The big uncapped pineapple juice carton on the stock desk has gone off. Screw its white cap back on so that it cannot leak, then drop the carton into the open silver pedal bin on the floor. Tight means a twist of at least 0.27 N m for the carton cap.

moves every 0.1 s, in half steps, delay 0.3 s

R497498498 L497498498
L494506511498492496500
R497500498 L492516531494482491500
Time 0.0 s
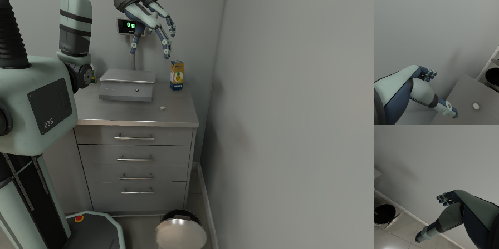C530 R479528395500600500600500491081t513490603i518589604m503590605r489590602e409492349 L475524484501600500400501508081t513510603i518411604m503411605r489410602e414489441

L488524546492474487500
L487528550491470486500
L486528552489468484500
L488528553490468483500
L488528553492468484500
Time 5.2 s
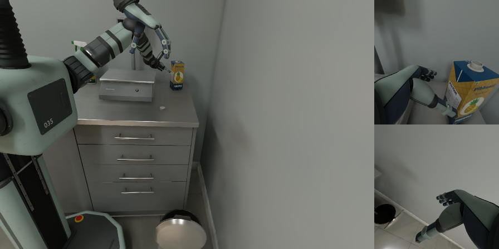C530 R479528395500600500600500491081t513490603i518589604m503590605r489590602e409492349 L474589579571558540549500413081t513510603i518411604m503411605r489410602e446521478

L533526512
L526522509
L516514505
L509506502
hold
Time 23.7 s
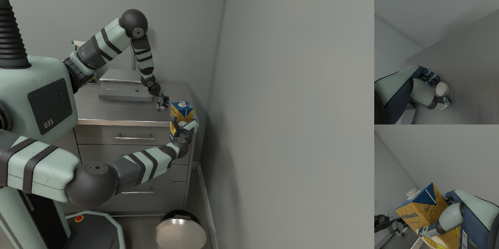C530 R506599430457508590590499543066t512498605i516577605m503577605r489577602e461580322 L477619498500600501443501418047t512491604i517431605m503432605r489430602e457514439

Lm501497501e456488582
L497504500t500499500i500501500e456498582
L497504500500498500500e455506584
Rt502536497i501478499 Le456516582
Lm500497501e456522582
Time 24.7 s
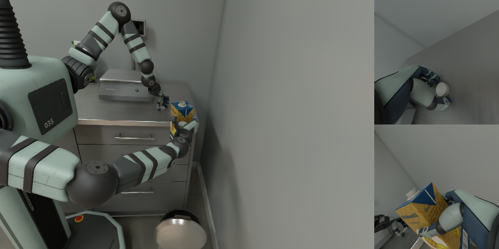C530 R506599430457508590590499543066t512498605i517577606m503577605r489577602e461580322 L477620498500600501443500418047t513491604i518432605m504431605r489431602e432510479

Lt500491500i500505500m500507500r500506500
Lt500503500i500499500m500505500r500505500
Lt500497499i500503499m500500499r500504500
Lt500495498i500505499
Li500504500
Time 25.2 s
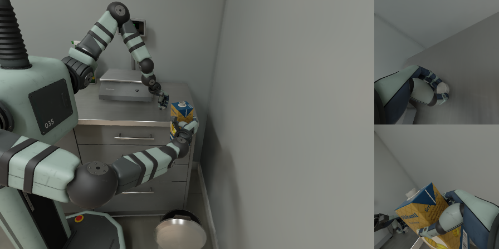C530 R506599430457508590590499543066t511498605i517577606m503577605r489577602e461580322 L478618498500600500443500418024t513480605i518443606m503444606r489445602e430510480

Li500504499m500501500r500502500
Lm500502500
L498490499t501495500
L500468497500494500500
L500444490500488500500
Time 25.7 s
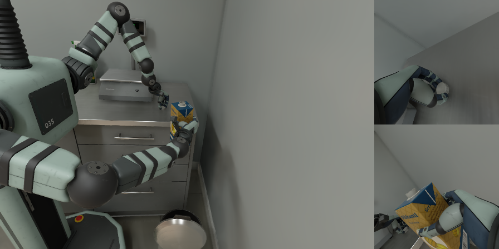C530 R506600430457508590590499543066t511498605i517577606m503577605r489577602e461580322 L478619498500600500443500418024t512480604i518443606m503443605r489449603e430510480

L509424472500482500500
Rt504536498r500494500 L518416456501480498500
L525420444501478498500
L529424434500478500500
L530426433499478502500
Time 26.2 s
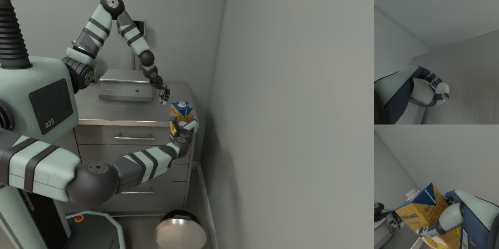C530 R506599430457508590590499543066t511498605i517577606m503577605r489577602e461580322 L479606495500600500452500412024t513481605i518444605m503444605r489450603e427503473

R496496499 L530426433500480500500
L532426431500480500500e510488443
L530430430500478500500e515494446
L530436427500478500500
L529442422500478500500
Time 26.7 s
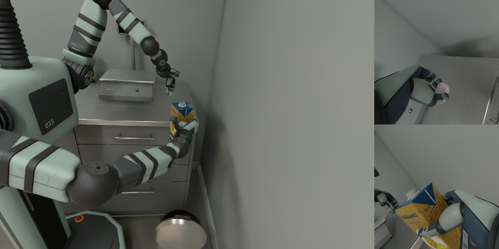C530 R506600430457508590590499543066t512498605i517576606m503577605r489577602e461580322 L488586478500600501470501405024t513481605i518444605m503444605r489450603e427495453

L530452413499478502500
L528466406499478502500
L526482402500478500500
L525494404500478500500
L523502410500480500500
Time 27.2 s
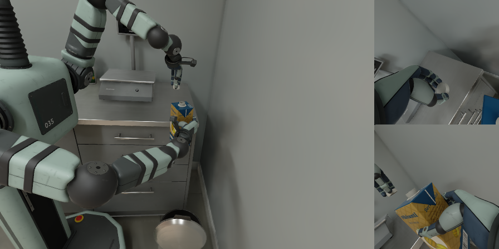C530 R506600430457508590590499543066t512498605i517576606m503577605r489577602e461580322 L497570457500600500491500400024t513481605i518444605m503444605r489450603e432494435

L518508423500484500500
L508518453500490500500
L500524480
L498518496
L497510500498500499500
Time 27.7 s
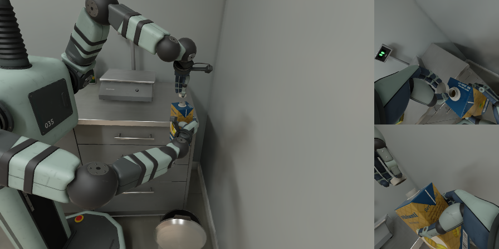C530 R506600430457507590590499543066t512498605i517576606m503577605r489577602e461580322 L504570434500600501508501400024t513481605i518444605m503444605r489450603e441504414

hold
hold
hold
hold
hold
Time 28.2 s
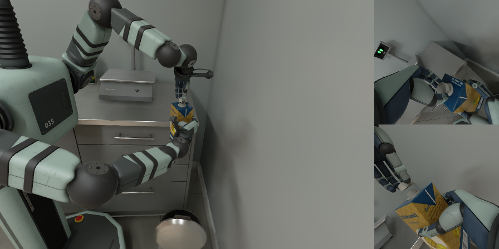C530 R506599430457508590590499543066t512498605i517576606m503577605r489577602e461580322 L504574433500600500509500400024t513481605i518444605m503444605r489450603e443506413

hold
hold
L495498504
L495500506
L495504506
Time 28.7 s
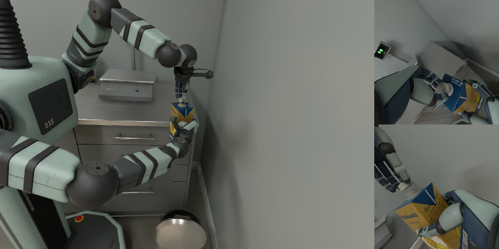C530 R506600430457508590590499543066t512498605i517576606m503577605r489577602e461580322 L504574433500600500509500400024t513481605i518444605m503444605r489450603e443506413

L496508505
L496508502
L496506502
L496506499
L496508499
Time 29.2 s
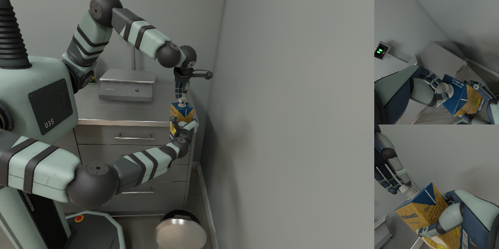C530 R506600430457508590590499543066t512498605i517576606m503577605r489577602e461580322 L504575434500600500509500400024t513481605i518444605m503444605r489450603e443506415

L496508499
L497506500
hold
hold
hold
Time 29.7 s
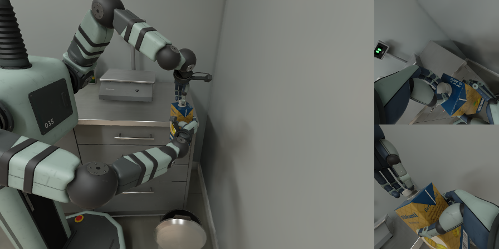C530 R506600430457507590590499543066t512498605i517576606m503577605r489577602e461580322 L504578434500600500509500400024t513480605i518444605m503444605r489450603e444506416

hold
hold
L497500500500522500500t501492498i499504499
L498500499500548500500t501491498i499505499
L498498499500574500500t501490498i499506499m501503499r500501500
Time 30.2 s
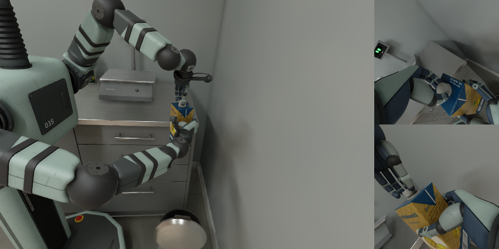C530 R506600430457508590590499543066t512498605i517576606m503577605r489577602e461580322 L504578434500600500509500400024t513480605i518444605m503444605r489450603e444506416

L497496498500590500500t500491498
L497498498498598499500
L497498498498600499500
L498498499498600499500
L498498499500600500500
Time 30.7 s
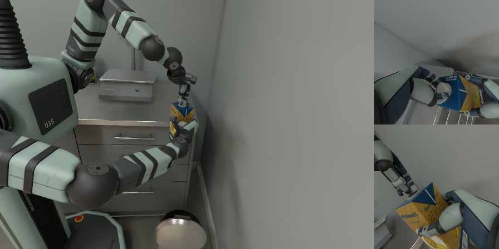C530 R506600430457508590590500543066t513498605i517577606m503577605r489577602e461580322 L505578434499600501460500408023t513480604i517443606m504444605r489451603e436498425

L496498499500600500500
L496498499500600500500
L496498499500602500500
L496498499500602500500
Rt503535498m501489499r501493500 L496498499500602500500
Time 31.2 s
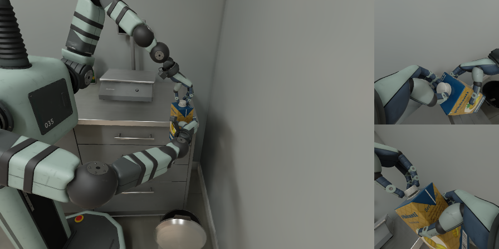C530 R506599430457507590590499543066t512498605i517577606m503577605r489577602e461580322 L504578434500600500401500486023t513480604i517443606m504444605r489451602e424493451

L495498496500602500500
L495498496500602500500
L496498499500600500500t499490498
L496498499500600500500
L496498499500602500500
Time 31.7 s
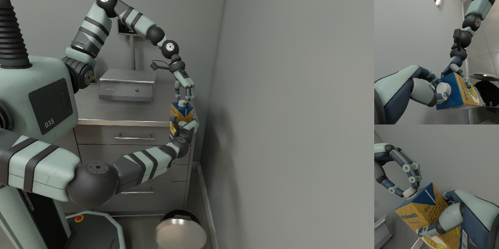C530 R506599430457508590590499543066t512498605i517576606m503577605r489577602e461580322 L504578434499600500430500572023t513480604i517443606m504444605r489451602e425502473

L494498498500602500500
L494498498500600500500
L494498498500600500500
L494498501500598500500
L494498501502588501500
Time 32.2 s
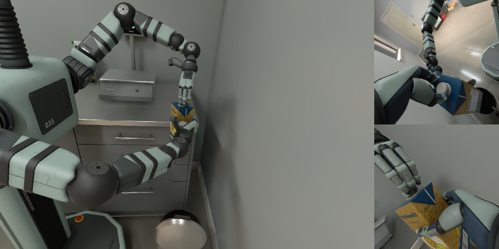C530 R506600430457508590590499543066t513498605i517576606m503577605r489577602e461580322 L504579434500600500517500599023t513480605i517443606m504444605r489451602e440510471

L496498499502572501500
L494498498500542500500
L494498498500514500500
hold
Lt498491498i501507499
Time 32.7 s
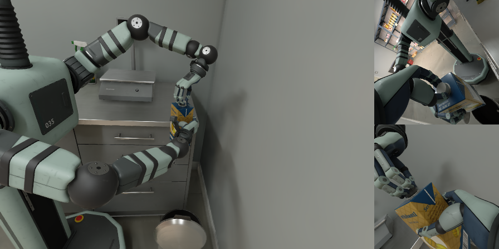C530 R506600430457508590590499543066t513498605i517576606m503577605r489577602e461580322 L504579434500600500582500558023t513479605i517443606m504444605r489451602e455518460

L496498499500502500500t499487497i501509498m500504499
Rt501535498 L496498499500510500500t501476491i500516495m500508497
L496498499500524500500t504464483i499522491m500512496
L496498499501542498500t504463482i498523491m500512495e518510469
L496498499501558498500t504463482i498524490m500514495r500501500
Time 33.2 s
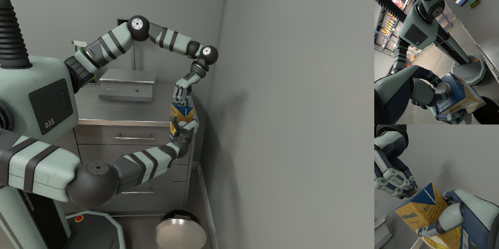C530 R506600430457508590590499543066t513498605i517576606m503577605r489577602e461580322 L504579435500600500584500555023t512479604i518444606m504444605r489451602e456519459

L497496498500570500500e522512451
L498498499500576500500t503464482i502526490e518506443
L498498499500572500500e511498438
L497498498503564500500t497465482i502526489
L497496498501554498500
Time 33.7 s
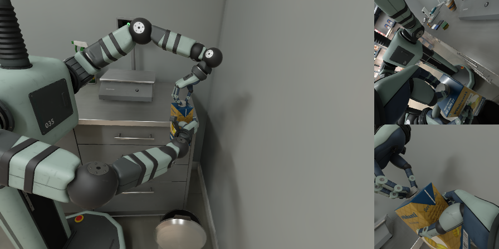C530 R506600430458508590590499543066t512498605i517576606m503577605r489577602e461580322 L504579435500600500600500509020t516477604i513444605m501445605r489452602e459520452

L497496500500542500500
L497498500500532500500t492466482i497525489
L498500499500524500500e502502477
L497500498500518500500t497467483i498525490m502512495r500502500
L497500498501512498500t498469484
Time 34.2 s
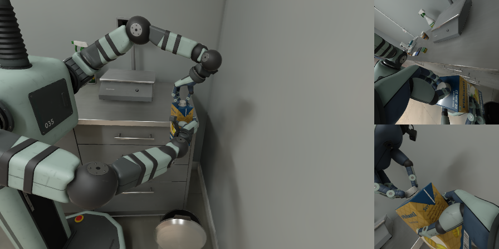C530 R506600430458508590591500542066t513498605i517577606m503577605r489577602e461580322 L504578435500600500592500461015t522473603i519445606m502448605r489452602e460519440

Lt503488494i498514494m501505498e503504490
L497502498498502499500t503492496i499512495m501504498
Lt500514507i500496502m500497502r500496500
Rt499534497i500477498 Lm500497503
L498502499t500513506m500497502
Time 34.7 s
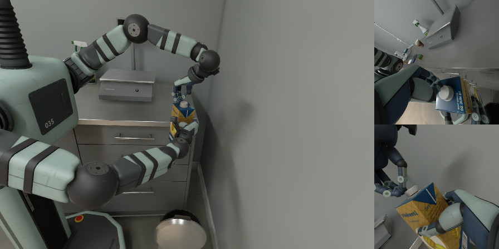C530 R507600430458508590591501542066t514498605i516577605m502577605r489577602e461580322 L504578435500600501586500450000t512456597i517454603m503453603r489454602e459518436

Lt500508503m501499501
R497498498500500500500 L496498499500500500500t500507502
Lt501507502
Lt501506501
Lt500501500m500502499
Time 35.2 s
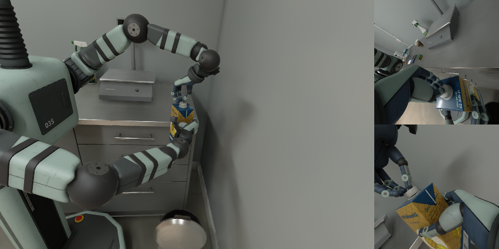C530 R507600430458508590591501542066t511498604i515577605m502577605r488577602e461580322 L504578435500600500586500449005t512467603i517450605m503449606r489450602e459517436

hold
Li500499500m500501499r500499500
Lt500504500i500496500m500496500r500496500
L497496498t500509500i500492500m500492500r500492500
Lt500514500i500490500m500490500r500490500
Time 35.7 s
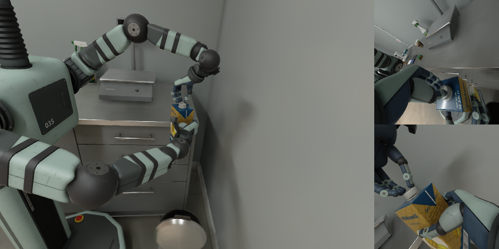C530 R507601430458508590591501542066t510498604i516576605m503577605r489577602e461580322 L504578435500600500586500449009t512472605i517450605m504450605r489450603e459517436

L498498496t500513500i500489500m500489500r500490500
Rt504535498i501479499 L499498494t500510500i500489500m500489500r500489500
L500498493
L499500494500486500500
L497500498500468500500
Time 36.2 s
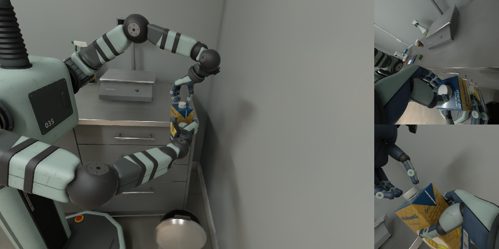C530 R507601430458508590591501542066t510498604i516576605m503577605r489577602e461580322 L505578435500600500586500449034t512485605i517439605m504438605r489438603e459517436

L496498499501446498500
Rt505535498r500493501 L496496499501428498500
L496496499500420500500
L496498499500418500500
L496498499500430500500
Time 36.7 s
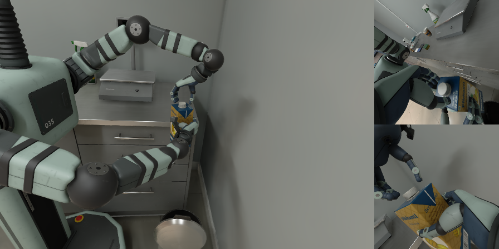C530 R507601430458508590591501542066t510497604i517576606m503577605r489577602e461580322 L505578434500600500597500476044t512489605i517433605m504433605r489432603e460518440

Rt504535498r501495500 L496498499500444500500
L494498498500462500500
L495498496501478498500
L497498498501490498500
L497498498
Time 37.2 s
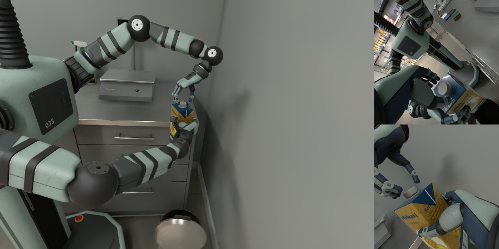C530 R507601430458508590591501542066t512497604i517576606m503576606r489577603e461580322 L505578434500600500594500535044t512489605i517433605m504433605r489432603e458518452

hold
hold
hold
L492504497t500496500i500502500m500503500r500503500
L491510496t500493500i500506500m500506500r500506500
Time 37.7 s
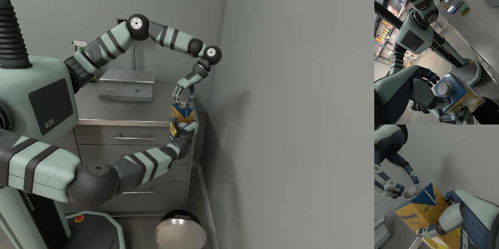C530 R507601430458508590591501542066t512497604i517576606m503577605r489577603e461580322 L505578434500600500589500545044t512489605i517433605m504433605r489432603e457518454

L492512497t500490500i500509500m500509500r500509500
L495510496t500489500i500511500m500511500r500511500
L497506498i500509500r500506500
Lt500497499i500502499m500500499r500505500
Lt501493498i500502499m500499499
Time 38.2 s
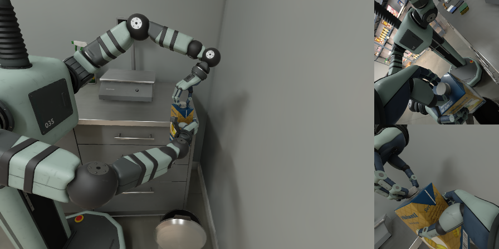C530 R507601430458508590591501542066t512497604i517576606m503577605r489577603e461580322 L504580434500600500589500545030t512482605i517439605m504439605r489439603e456518454

hold
Lt501491498i500506499m500503499r500502500
Lr500503500
Rt506535498
hold
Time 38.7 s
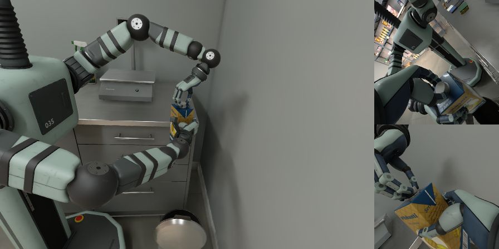C530 R507601430458508590591501542066t511497604i517576606m503577605r489577603e461580322 L504581434500600500589500545024t513479604i517441605m504441605r489445603e457518454

hold
L496498499500504500500t501483495i500510497m500505499
L494498501500510500500t503471488i499517494m500509497
L494498501500526500500t504464483i499522492m500511497
L496498499500544500500m500511496
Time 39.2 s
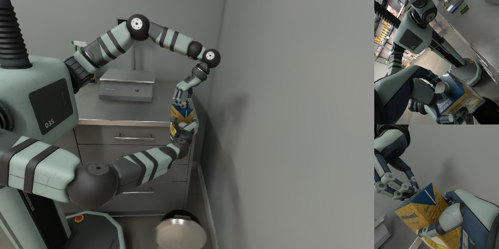C530 R507601430458508590591501542066t512497604i517576606m503576606r489577603e461580322 L504581434500600500590500545024t513479604i518442605m504443605r489448603e457518454

L497498498500550500500t504465483i500523491
L498500496500546500500m501511496
L497498498500538500500t500466483
L496498499501530498500
L496498499501522498500e504502478
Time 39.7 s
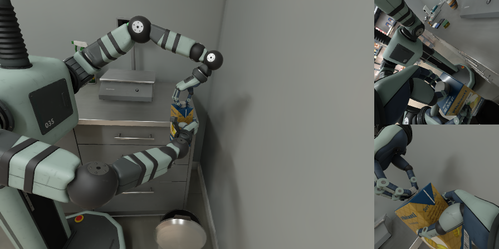C530 R507600430458508590591500542066t513497604i517576606m503576605r489577603e461580322 L504581434500600500599500514020t517476604i520443605m502445604r489448603e459519449

L496498499500516500500t494466483m501507497
L496498499500510500500
hold
Rt502535498r500494500 Lt492466483i496524490
hold
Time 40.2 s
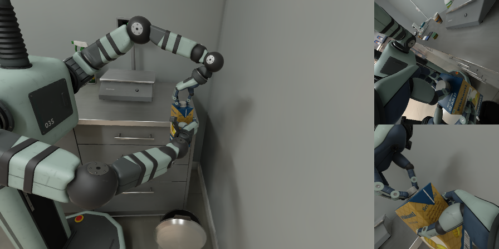C530 R507601430459508591591500542066t514497604i517576606m503576605r489576602e461580322 L504581434500600500600500493018t521476604i521443605m503447604r489448603e460519443

Lt494473489i494519493m501505498
Lt497490498i493505499m501502500
Lt501500500i497498501m500500501
L497498498t501500500i501499500m500499500r500499500
Lt500500499i501499500r500498500
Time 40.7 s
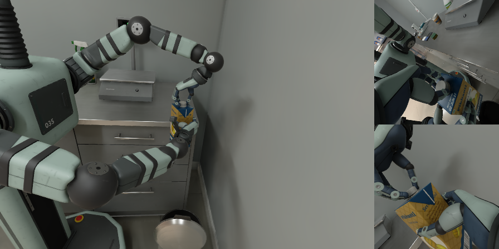C530 R507601430459508591591501541066t514497604i517576606m503576605r489576602e461580321 L505581434500600500600500493018t520476604i523444605m503446604r489448603e460519443

Lt499500499i500499499m500498499
Rt501535498 Lt499502500i500497500m500497500r500496500
Lt496507500i499493499m500492500r500492500
Lt493511501i497490500m501486501r500490500
Lt493512500i497490500m501483500r501489500
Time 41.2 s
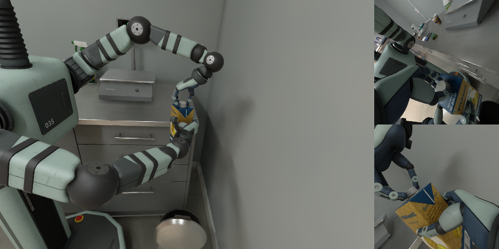C530 R507601430458508590591501542066t513497604i517576606m503576605r489576602e461580322 L505581434500600500600500492023t522479604i522441605m503445604r489447603e460519443

Lt495511500i497490500m501487500r500487500
Lt497509500i498491500m500492500r500487499
Lt498506500i499495500
Li499499500
hold
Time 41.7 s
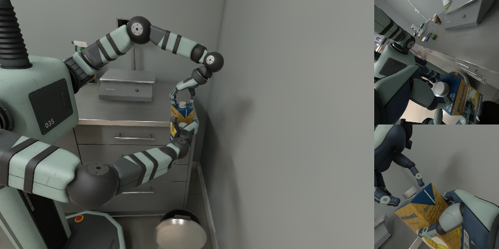C530 R507601430458508590591501542066t512497604i517576606m503576605r489577602e461580322 L505581434500600500600500492050t515491604i519429605m503428605r490433603e460519443

hold
hold
hold
hold
hold
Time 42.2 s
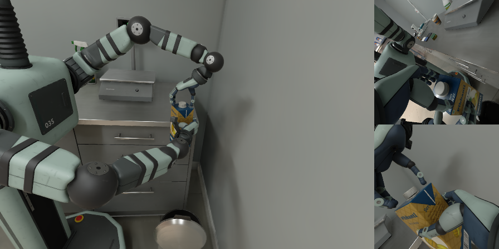C530 R507601430458508590591501542066t512497604i517576606m503576605r489577602e461580322 L505581434500600500600500492059t513497604i517424605m503425605r489424602e460519443

hold
hold
L496494499
L496478499
L495462496
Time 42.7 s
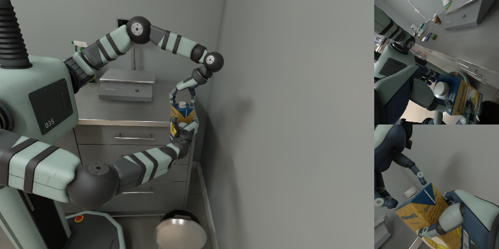C530 R507601430458508590591501542066t512497604i517576606m503576605r489577602e461580322 L505581434500600500600500492059t513497604i517425605m503425605r489424602e460519443

L492458484500494500500
R497498498500502500500 L488462469500486500500
R500512490498514499500 L483470450500476500500
R502526484497528500500 L480476437500470500500
R504532481496536502500 L478478429501466498500
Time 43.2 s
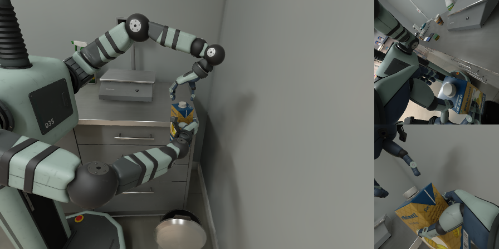C530 R507601430458508590591501542066t512497604i517576606m503576605r489577602e461580322 L504575433500600500600500493059t513497604i517425605m503425605r489424602e458517444

R504532481494536501500 L477478428501466498500
R505534484496536499500 L477478430500466500500
R504534485496536499500 L481480436498470499500
R502534487494536501500 L486484449498476499500
R502532487494536501500 L488488466500482500500
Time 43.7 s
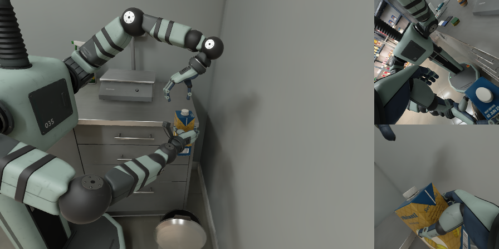C530 R509609426483512598599502516066t512497604i517576606m503576605r489577602e459584317 L500568415500600501597500523059t513497604i517425605m503425605r489424602e455513444

R502532487496536499500e485540514 L491492478500488500500
R503534490496536499500 L492496487
R503534490496536502500
R503534490496536502500
R502544487494536501500t504535498
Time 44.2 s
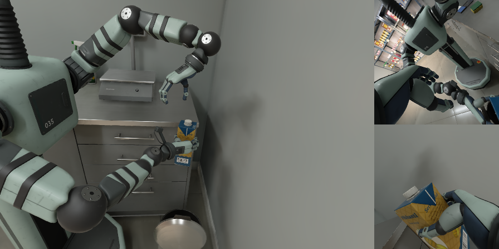C530 R512619422517517597598503482066t512497604i517576606m503576605r489577602e456593317 L497565405500600500592499540059t513497604i517425605m503425605r489424602e454512444

R506554485496536499500
R508562483496536499500
R506564485494536501500
R505566486496536502500 L497498498
R506562489497534500500
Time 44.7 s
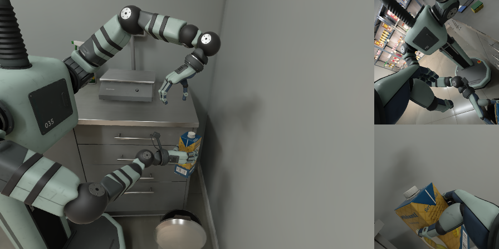C530 R514633419548522585587502451066t512497604i517576606m503576605r489577602e451602327 L497565405500600500592500540059t513497604i517425605m503425605r489424602e454512444

R503552490497530500500e457530570
R500536493497522500500e463518552
R499522494497514500500e475508536
R499508494
R498502496500502500500
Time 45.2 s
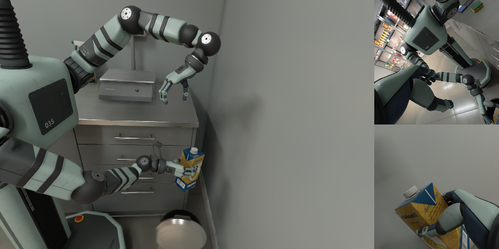C530 R517649415570525566569500427066t512497604i517576606m503576605r489577602e442611346 L497565405500600500592500540059t513497604i517425605m503425605r489424602e454512444

hold
hold
hold
hold
hold
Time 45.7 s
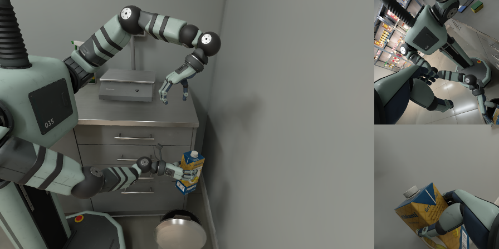C530 R517652415573526563565499424066t512497604i517576606m503576605r489576602e439613351 L497565405500600500592500540059t513497604i517425605m503425605r489424602e454512444

R497494498
hold
hold
hold
R497498498 L496500499
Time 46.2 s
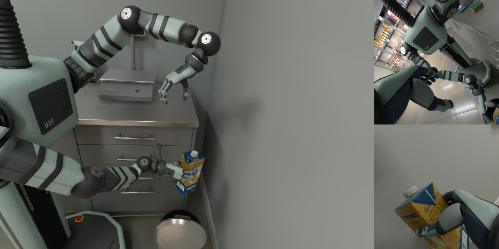C530 R517652415573526563565499424066t512497604i517576606m503576605r489576602e439613351 L497565405500600500592500540059t513497604i517425605m503425605r489424602e454512444

R497502498e500508500 L496504499e504510495
R497510498e501514498 L497512498e504518495
R497518498e501522498 L497520498e505526496
R498524496e501528498 L497526498e504534498
R497530498e501536498 L497532498e504540498
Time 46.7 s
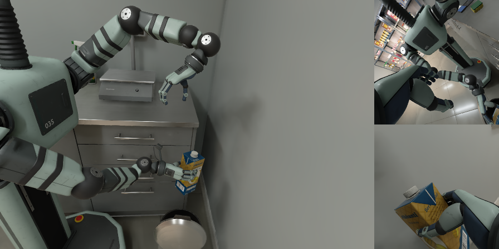C530 R517653415573526563565499424066t513497604i517576606m503576605r489576602e439613351 L497566405500600500592500540059t513497604i517425605m503425605r489424602e454512444

R498536499e500540500 L497538498e504544498
R498542499e498542503 L497544498e504546498
R497548498e495544506 L496552499e506548499
R496546499e496542505 L496548499e506548499
R496540499e499540502 L496540499e504546498
